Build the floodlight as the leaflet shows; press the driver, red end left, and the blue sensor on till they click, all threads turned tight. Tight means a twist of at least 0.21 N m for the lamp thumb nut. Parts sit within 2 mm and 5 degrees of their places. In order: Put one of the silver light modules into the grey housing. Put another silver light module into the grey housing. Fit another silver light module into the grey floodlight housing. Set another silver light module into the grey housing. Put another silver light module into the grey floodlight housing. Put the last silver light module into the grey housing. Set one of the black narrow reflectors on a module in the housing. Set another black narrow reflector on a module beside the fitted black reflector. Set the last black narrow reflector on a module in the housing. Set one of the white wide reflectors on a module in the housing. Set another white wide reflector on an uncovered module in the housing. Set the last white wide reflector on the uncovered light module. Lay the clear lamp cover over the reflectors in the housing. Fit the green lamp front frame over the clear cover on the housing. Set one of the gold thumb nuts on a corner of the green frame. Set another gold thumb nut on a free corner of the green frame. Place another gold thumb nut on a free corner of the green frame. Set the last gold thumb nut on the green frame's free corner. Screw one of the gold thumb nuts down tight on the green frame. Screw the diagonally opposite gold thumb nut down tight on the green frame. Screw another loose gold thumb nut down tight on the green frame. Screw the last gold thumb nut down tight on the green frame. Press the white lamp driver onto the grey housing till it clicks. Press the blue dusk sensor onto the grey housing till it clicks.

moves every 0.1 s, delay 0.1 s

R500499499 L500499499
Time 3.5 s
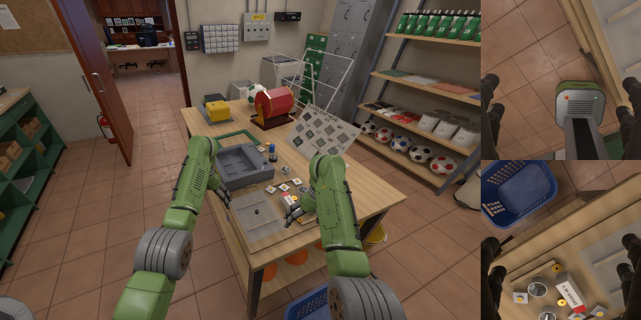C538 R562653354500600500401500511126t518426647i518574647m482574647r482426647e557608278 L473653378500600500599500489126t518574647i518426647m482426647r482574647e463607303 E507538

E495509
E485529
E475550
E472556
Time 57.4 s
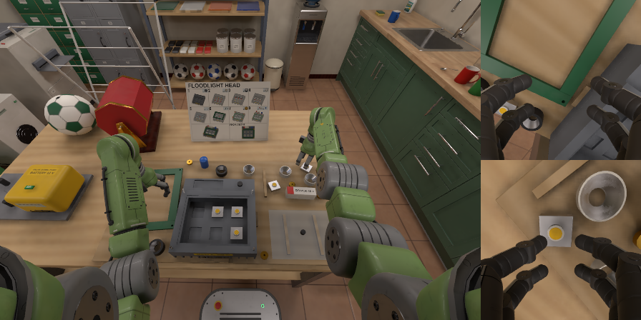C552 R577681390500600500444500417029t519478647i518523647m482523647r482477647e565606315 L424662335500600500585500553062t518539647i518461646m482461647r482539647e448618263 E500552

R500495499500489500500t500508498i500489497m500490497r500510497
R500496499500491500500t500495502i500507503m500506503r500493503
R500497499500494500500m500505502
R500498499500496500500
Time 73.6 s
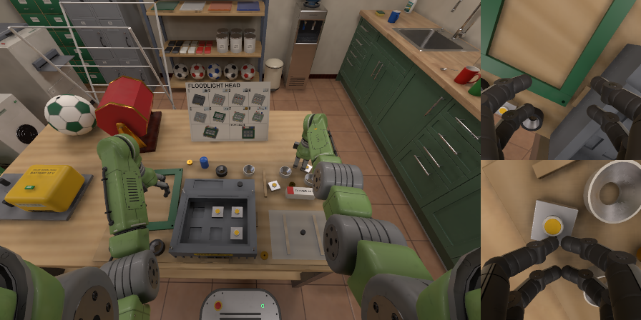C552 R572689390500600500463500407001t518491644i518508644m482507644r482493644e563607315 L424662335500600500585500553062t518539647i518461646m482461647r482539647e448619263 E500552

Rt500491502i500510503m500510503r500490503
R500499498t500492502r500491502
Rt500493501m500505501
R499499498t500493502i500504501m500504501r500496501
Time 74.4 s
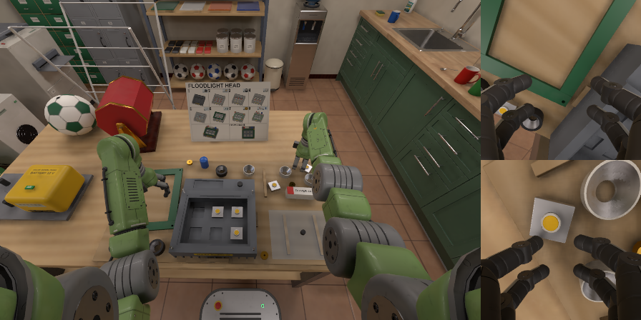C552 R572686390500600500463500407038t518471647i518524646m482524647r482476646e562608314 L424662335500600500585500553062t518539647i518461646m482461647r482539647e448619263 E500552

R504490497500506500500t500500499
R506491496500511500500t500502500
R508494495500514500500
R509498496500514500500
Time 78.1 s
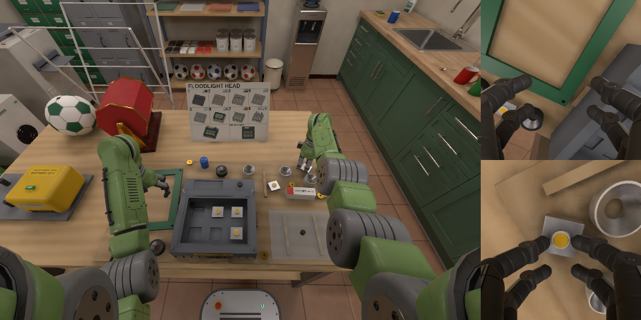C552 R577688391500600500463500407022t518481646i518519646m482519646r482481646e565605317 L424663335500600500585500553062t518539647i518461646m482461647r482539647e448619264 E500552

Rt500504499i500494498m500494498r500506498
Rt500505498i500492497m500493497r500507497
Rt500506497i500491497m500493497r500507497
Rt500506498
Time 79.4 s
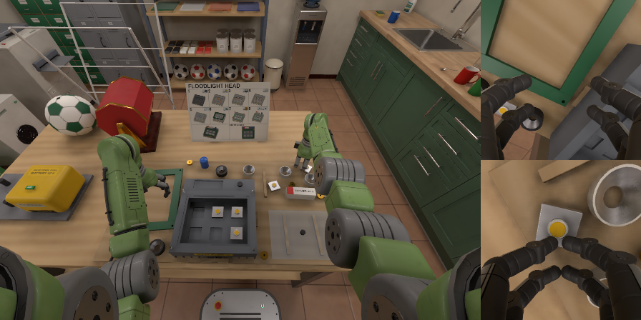C552 R574689391500600500463500407003t518490645i518509644m482507644r482492644e563605318 L424663335500600500585500553062t518539647i518461646m482461647r482539647e448619264 E500552

Rt500499500i500501500m500501500r500499500
Rt500493502i500507502m500507502r500494502
Rt500490502i500510503m500511502r500490502
Rt500490502i500509502r500491502
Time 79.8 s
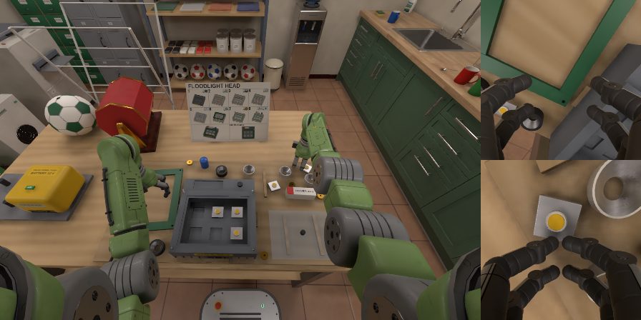C552 R572689392500600500463500407003t518491644i518509644m482509645r482491645e562605318 L424663335500600500585500553062t518539647i518461646m482461647r482539647e448619263 E500552

Rt500492502i500507502
R500499498t500493501i500507501m500503500r500497500
R500494498t500488501i500509500m500508500r500492500
R500489498t500481501i500512500m500513500r500487500
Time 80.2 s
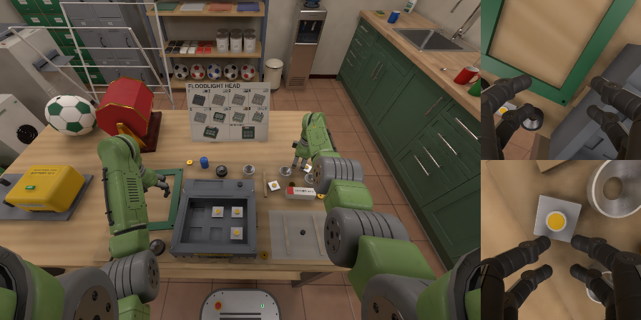C552 R572689392500600500463500407021t518482646i518519647m482518646r482482646e563605318 L424663335500600500585500553062t518539647i518461646m482461647r482539647e448619264 E500552

R501487498500501500500t500487500i500513500m500514500r500486500
R501488497500503500500t500494500r500490500
R504489496500507500500t500500499
R507491495500510500500t500501500
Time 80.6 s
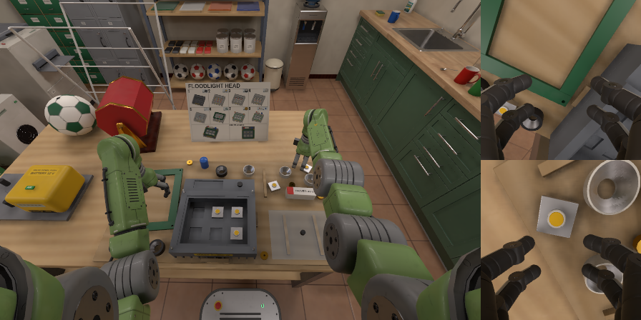C552 R572684392500600500460500408052t518465647i518533647m482533646r482467646e562605316 L424663335500600500585500553062t518539647i518461646m482461647r482539647e448619263 E500552

R508495495500513500500
R508498495500514500500
R507500496500511500500
R505501496500507500500
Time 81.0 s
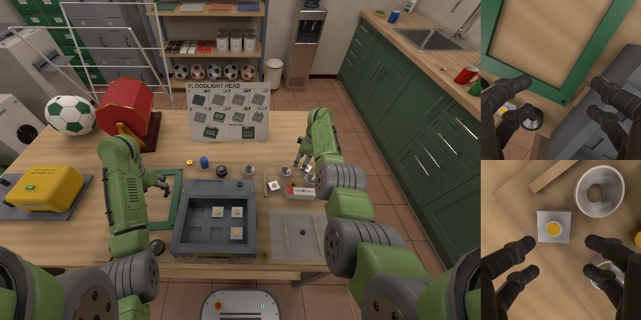C552 R576682390500600500444500417052t518466647i518534647m482534646r482466646e564607315 L424663335500600500585500553062t518539647i518461646m482461647r482539647e448619263 E500552

hold
R500499498500501500500
hold
hold
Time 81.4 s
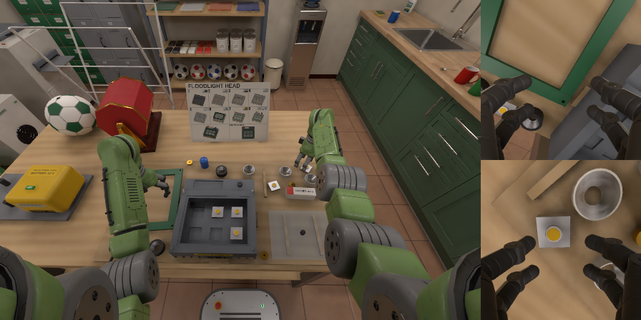C552 R576683390500600500440500420052t518466647i518534647m482534646r482466646e564607314 L424663335500600500585500553062t518539647i518461646m482461647r482539647e447619263 E500552

R500499498500499500500t500503500i500497500m500498500r500503500
R500498499500497500500t500509500i500492500m500492500r500508500
R500497499500495500500t500512500i500488500m500488500r500512500
R501496499500493500500t500508500i500492500m500492500r500508500
R501496499500490500500t500509498i500488497m500488497r500512497
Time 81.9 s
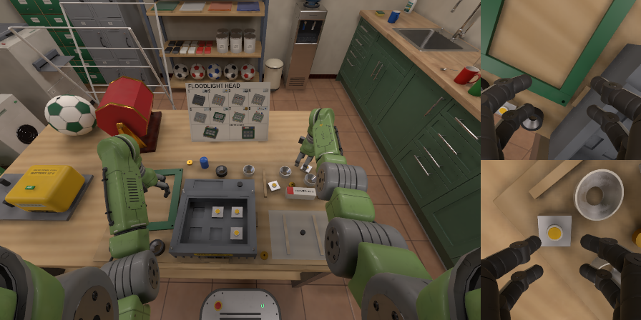C552 R576682390500600500444500417037t518474647i518527647m482527646r482473646e564607315 L424663335500600500585500553062t518539647i518461646m482461647r482539647e448619263 E500552

R501495499500489500500t500502500i500498500m500499500r500501500
R500496499500489500500t500504499i500495499m500496499r500504499
R501496499500491500500t500512496i500484495m500485495r500516495
R500497500500493500500t500501500i500498500m500499500r500501500
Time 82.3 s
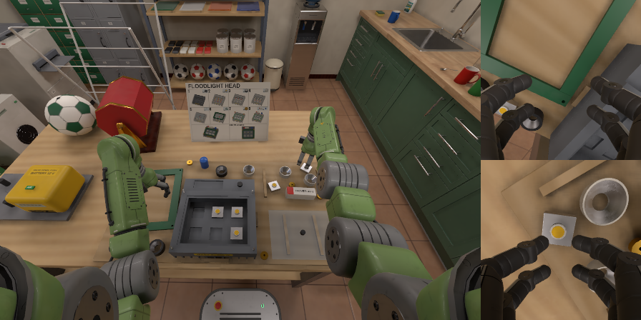C552 R577681390500600500456500410023t518480646i518520646m482520646r482480646e565605315 L424663335500600500585500553062t518539647i518461646m482461647r482539647e448619263 E500552

R500497499500496500500t500496502i500505502m500504502r500495502
hold
Rt500497501r500496502
R500499499
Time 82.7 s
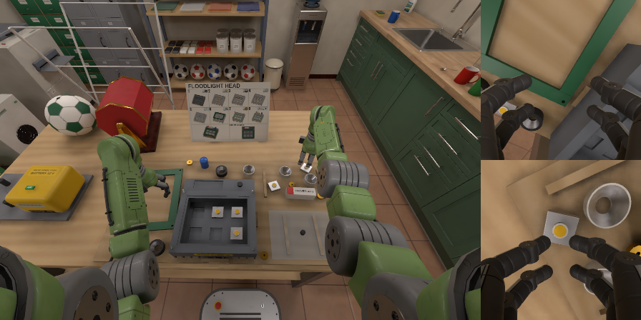C552 R577680391500600499463499407021t518481647i518518646m482518646r482481646e565605315 L424663335500600500585500553062t518539647i518461646m482461647r482539647e448619263 E500552

hold
hold
R500504498
R500509497501499500500
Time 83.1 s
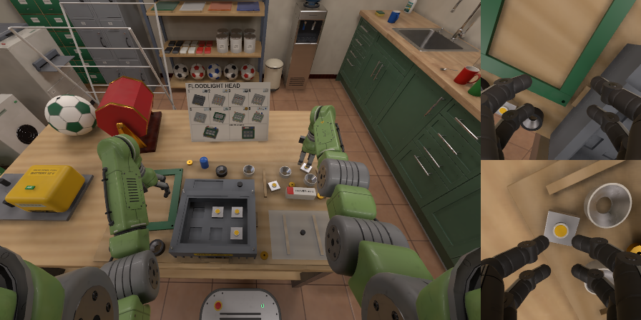C552 R577680391500600499463499407023t518480647i518520646m482519646r482480647e565604316 L424663335500600500585500553062t518539647i518461646m482461647r482539647e448619263 E500552

R500513497
R500515498
R500513499
R500512498
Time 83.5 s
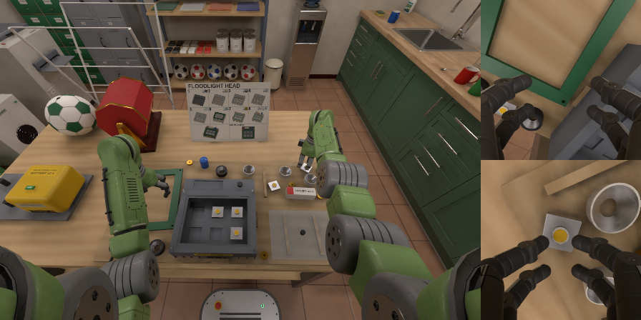C552 R577685391500600500463500407023t518480647i518520646m482520646r482480647e565606316 L424663335500600500585500553062t518539647i518461646m482461647r482539647e448619263 E500552

hold
R500501498
Rt500499500
Rt500502500i500498500m500498500r500503500
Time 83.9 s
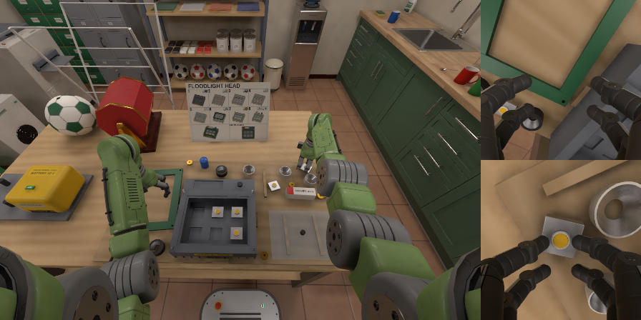C552 R577688391500600500463500407023t518481647i518520646m482520646r482480647e565606317 L424663335500600500585500553062t518539647i518461646m482461647r482539647e448619263 E500552

Rt500505500i500496500m500496500r500506499
hold
Rt500504500i500496500m500496500r500504500
Rt500505498i500493498m500494498r500506498
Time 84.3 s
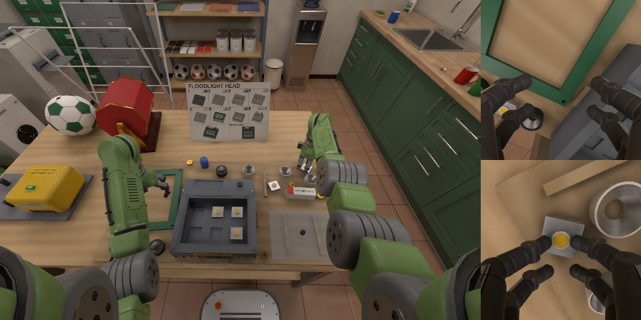C552 R577688391500600500463500407018t518484647i518517646m482517646r482485646e565606317 L424663335500600500585500553062t518539647i518461646m482461647r482539647e448619264 E500552

Ri500492497m500493497r500507497
Rt500506498i500491497m500494498r500507497
Rr500504499
Ri500493498
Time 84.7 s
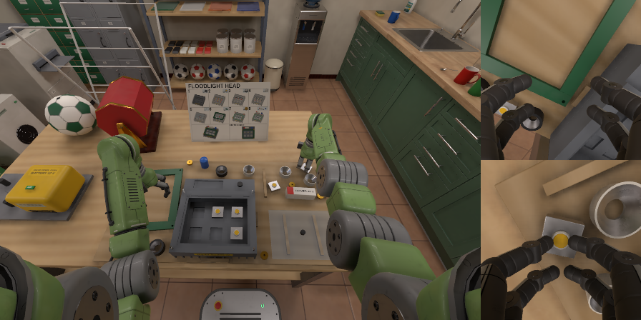C552 R577689391500600500463500407015t518485646i518515646m482510644r482492644e565606317 L424663335500600500585500553062t518539647i518461646m482461647r482539647e448619263 E500552

hold
hold
R497501498
R494501499
R491501500
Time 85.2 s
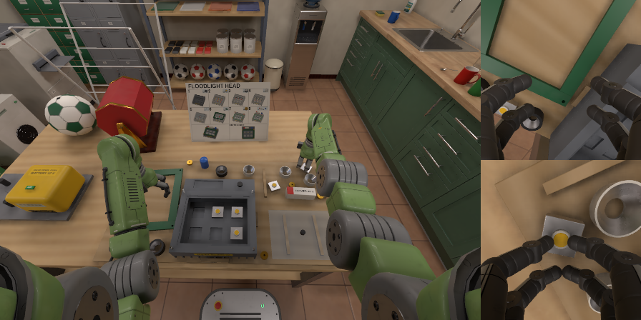C552 R577688391500600500463500407013t519486646i518515645m482509644r482493644e565606317 L424663335500600500585500553062t518539647i518461646m482461647r482539647e448619264 E500552

R489501499
R489501499t500504499i500495499m500498500r500501500
R492500499
R496499499t500499501i500501501m500501501r500498501
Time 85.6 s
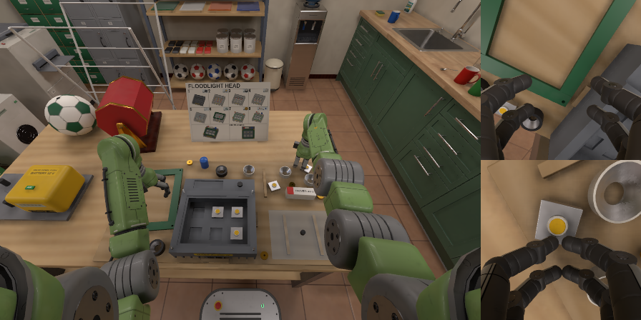C552 R573689391500600500463500407003t519491645i518509644m482508644r482493644e563606317 L424663335500600500585500553062t518539647i518461646m482461647r482539647e448619263 E500552

R498499498t500494502i500506502m500506502r500493502
Rt500491502i500509502m500510502r500490502
Rt500491502i500508502r500491502
Rt500492502i500507502
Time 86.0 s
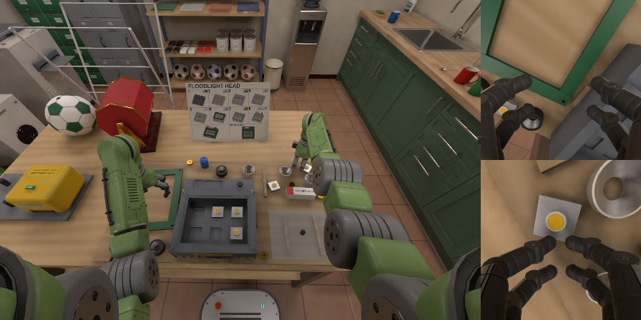C552 R572689392500600500463500407012t519486646i518514645m482515646r482486646e562606318 L424663335500600500585500553062t518539647i518461646m482461647r482539647e448619264 E500552

R500499498t500493501i500506501m500503500r500496500
R501494498t500487501i500508500m500507500r500492500
R501489498t500481500i500512500m500512500r500488500
R501487498500501500500i500513500m500514500r500486500
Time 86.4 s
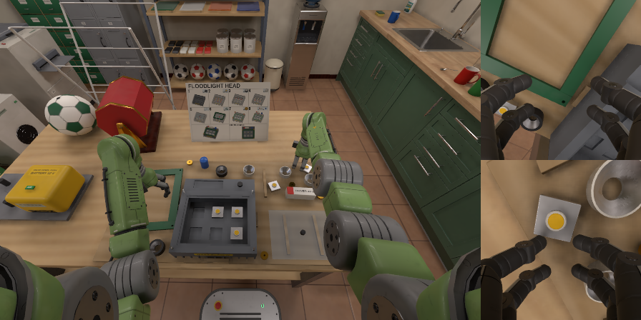C552 R572687392500600500463500407032t519475647i518522647m482521646r482478646e562606317 L424663335500600500585500553062t518539647i518461646m482461647r482539647e448619263 E500552

R501489497500503500500t500494500
R504490496500507500500m500506500
R506491496500511500500t500501500
R508494495500513500500t500501500r500499500
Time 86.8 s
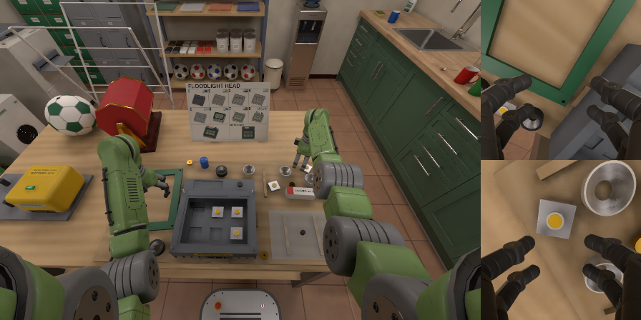C552 R573684391500600500459500409052t519465647i518533647m482533646r482467646e563606315 L424663335500600500585500553062t518539647i518461646m482461647r482539647e448619263 E500552

R509498495500514500500
R508500496500511500500
R504501497500507500500
hold
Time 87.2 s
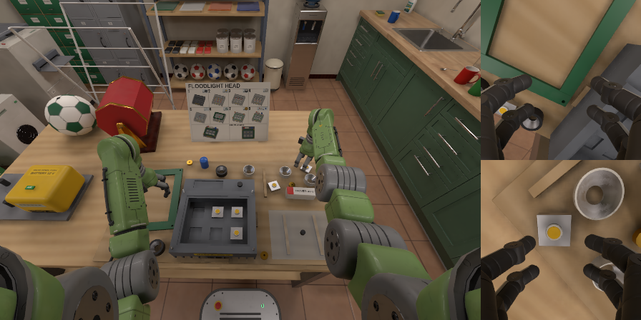C552 R576683390500600500442500419052t519466647i518534647m482534646r482466646e564608314 L424663335500600500585500553062t518539647i518461646m482461647r482539647e447619263 E500552

R500499498
R500498498500500500500
hold
Rt500503500i500497500m500497500r500503500
R500499499500499500500t500508500i500491500m500492500r500508500
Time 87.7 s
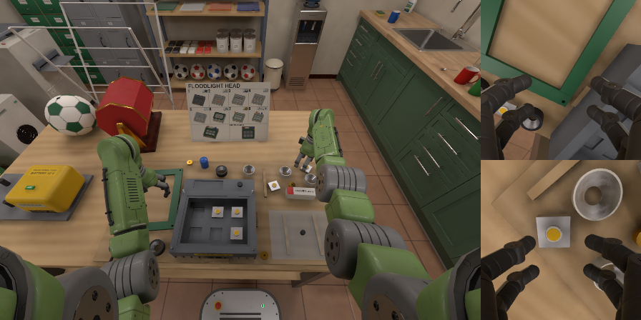C552 R577683390500600500441500420052t519466647i518534647m482534646r482466646e564608314 L424663335500600500585500553062t518539647i518461646m482461647r482539647e448619263 E500552

R500498499500497500500t500512500i500488500m500488500r500512500
R500496499500495500500t500505500i500496500m500495500r500505500
R501496499500493500500t500509498i500487497m500487497r500512497
R501496499500490500500t500502500i500497500m500498500r500502500
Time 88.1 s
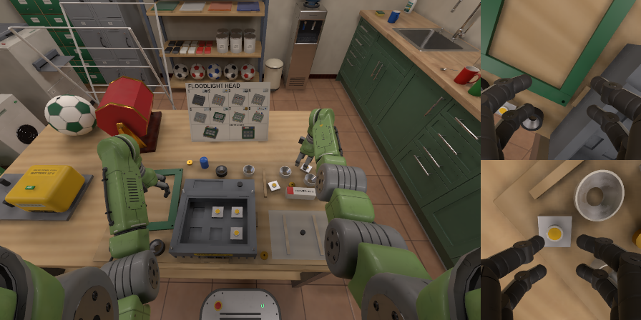C552 R577682390500600500444500417032t519476647i518524647m482524646r482476646e564607314 L424663335500600500585500553062t518539647i518461646m482461647r482539647e447619263 E500552

R501495499500489500500t500504499i500494499m500495499r500505499
R501496499500490500500t500513496i500482494m500483494r500518494
R501497499500491500500t500502500i500497500m500498500r500502500
R500497499500493500500t500507498i500490496m500490497r500510497
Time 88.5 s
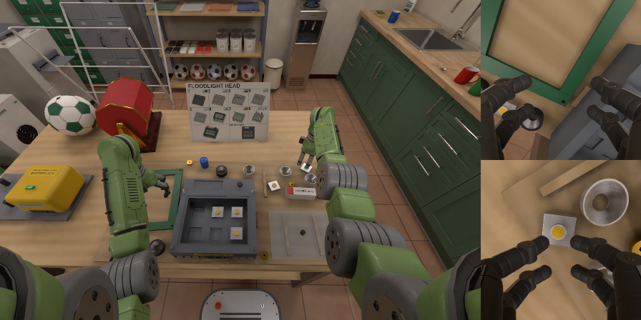C552 R577681390500600500456500410015t519483645i518514645m482515644r482485644e565606315 L424663335500600500585500553062t518539647i518461646m482461647r482539647e448619263 E500552

R500497499500496500500t500493503i500511504m500509504r500490504
Rm500508503r500492503
Ri500510503
hold
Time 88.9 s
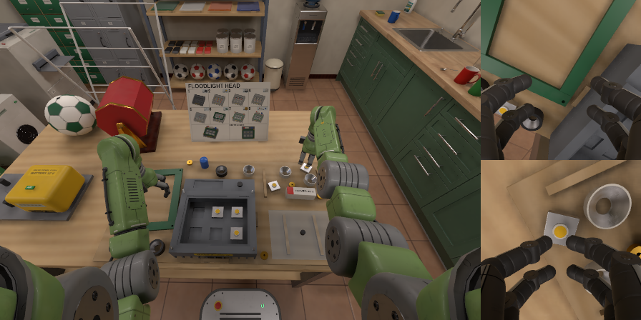C552 R577680391500600500463500407018t519482646i518516646m482516646r482484646e565605315 L424663335500600500585500553062t518539647i518461646m482461647r482539647e448619263 E500552

hold
R500504498500499500500
R500509498
R499513498
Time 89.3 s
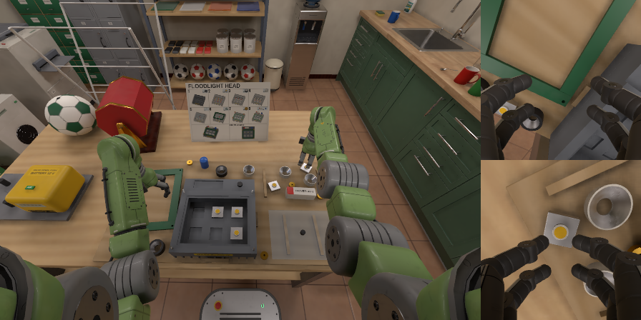C552 R577682390500600499463500407024t519480647i518520647m482520647r482480647e565605315 L424663335500600500585500553062t518539647i518461646m482461647r482539647e448619263 E500552

R500514499
R499514498
R500511498
R500506498
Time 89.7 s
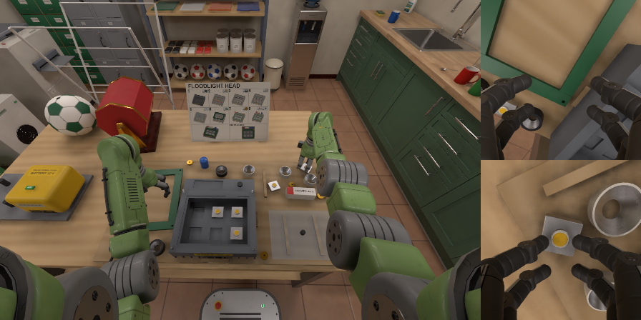C552 R577688390500600499463499407024t519480647i518520647m482520647r482480647e565606316 L424663335500600500585500553062t518539647i518461646m482461647r482539647e448619263 E500552

hold
hold
Rt500503500i500498500m500497500r500503500
Rt500505500i500495500m500495500r500505500
